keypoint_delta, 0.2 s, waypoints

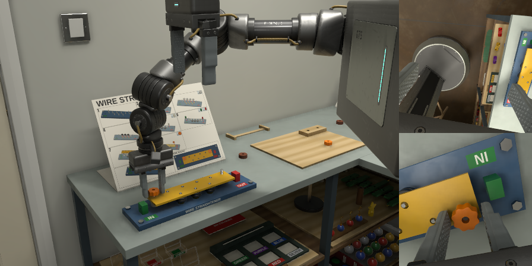R -139 492 922, 0 100 0, -87 0 -49, 39. L -14 112 630, 0 100 0, -43 0 90, 110. Base. Camera 554, -1 33 94, 100 3 0

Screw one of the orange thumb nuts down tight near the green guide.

R500500500482500491519500511 L500500500 B500500500
